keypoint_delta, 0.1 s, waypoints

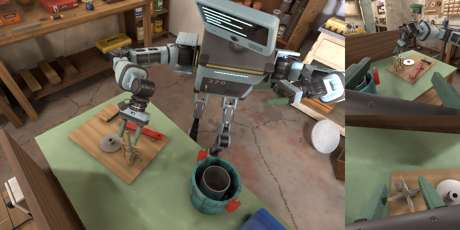R -142 686 466, -27 77 -58, -91 0 42, 55. L 373 522 574, -99 9 -12, -9 27 96, 110. Base. Camera 1714, 4 75 65, 100 -5 0

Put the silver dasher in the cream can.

R499499500503501501502501500 L500500500 B500500500
